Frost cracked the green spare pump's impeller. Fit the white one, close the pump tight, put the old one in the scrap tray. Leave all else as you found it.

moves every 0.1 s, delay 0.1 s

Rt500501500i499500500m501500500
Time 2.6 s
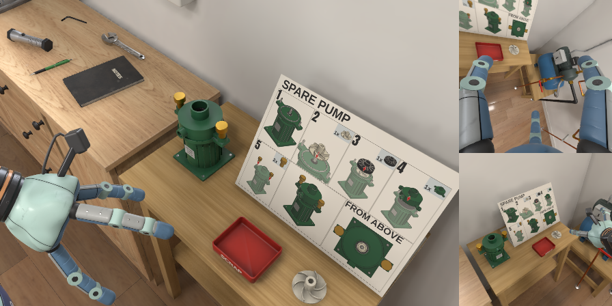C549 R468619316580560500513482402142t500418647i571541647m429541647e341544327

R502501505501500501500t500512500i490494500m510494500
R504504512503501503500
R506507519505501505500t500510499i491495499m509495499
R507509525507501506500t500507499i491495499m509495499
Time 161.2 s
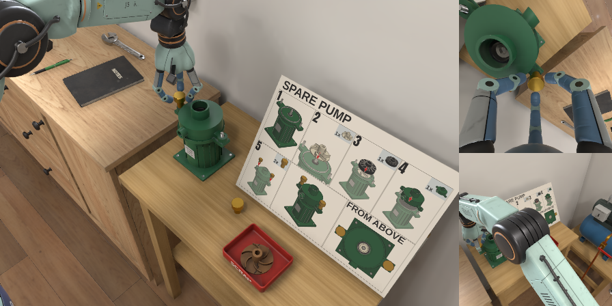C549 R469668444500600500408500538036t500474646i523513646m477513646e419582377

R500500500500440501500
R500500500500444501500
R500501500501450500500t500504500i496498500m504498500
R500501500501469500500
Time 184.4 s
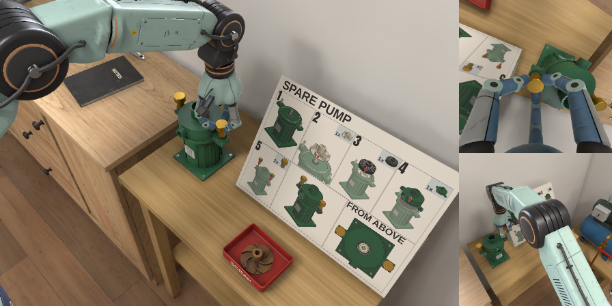C549 R495668417500600500448500585023t500480645i517510645m484510645e430582365

R501501500499560500500
R500501500500559499500
R500501500500559499500
R501501500499559500500
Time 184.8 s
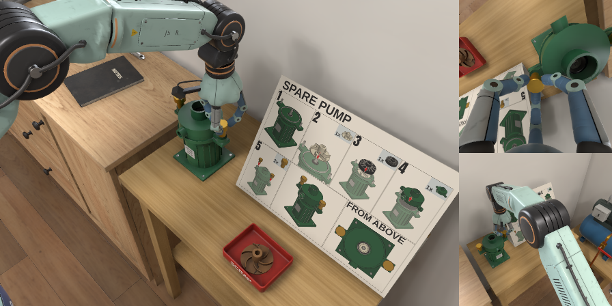C549 R495668417500600500534500594023t500480645i517510645m483510645e430582365

R501501500499560500500
R500501500500560500500
R500501500500559499500
R500501500500560499500
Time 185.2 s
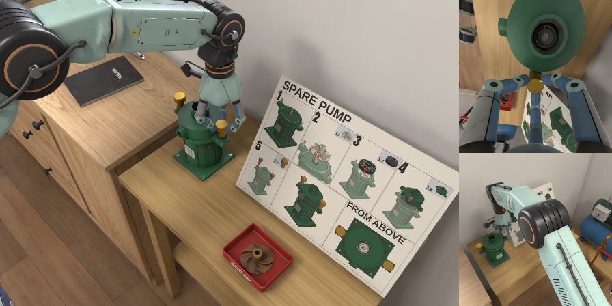C549 R495668417500600500594500533023t500480645i517510645m483510645e430582365

R500501500499560500500
R501501500500560500500
R500501500500560500500
R500501500499559500500
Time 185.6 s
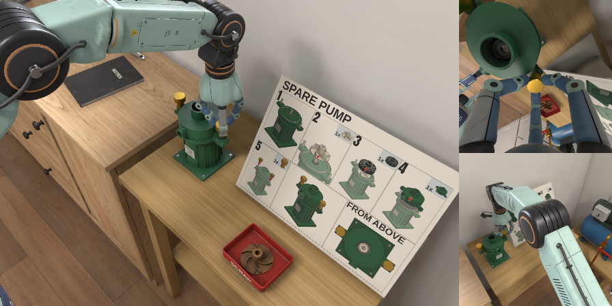C549 R495668417500600500585500447023t500480645i517510645m483510645e430582365

R500501501499559500500
R500501500499557499500
R500501500500550499500
R500501501500531500500
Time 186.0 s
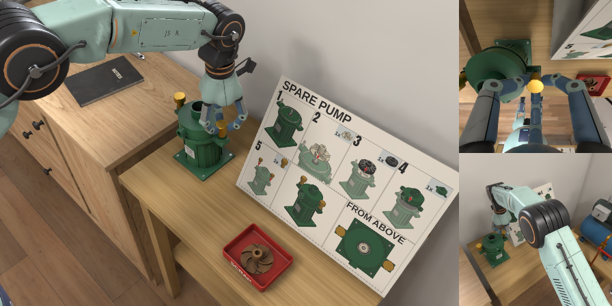C549 R495668417500600500514500401023t500480645i517510645m483510645e430582365

hold
R500501500500502500500
hold
hold
